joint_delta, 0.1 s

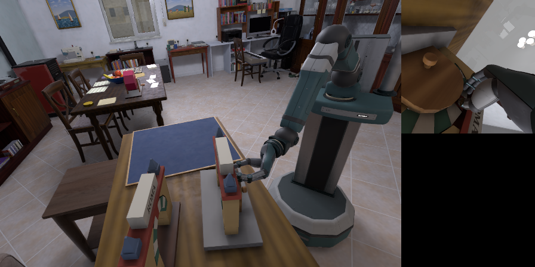R joints 13 50 97 -56 -89, 773 -201 164, 64 -77 -3, 77 64 0, 21, tips 15 29 124, 24 65 126, 7 65 125. Torso joints 636. Base. Camera 1178 2 589, -66 -53 -53, -58 81 -9

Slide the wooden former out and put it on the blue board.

R501500500500500501t500500500i501500500m500500500 B500500500
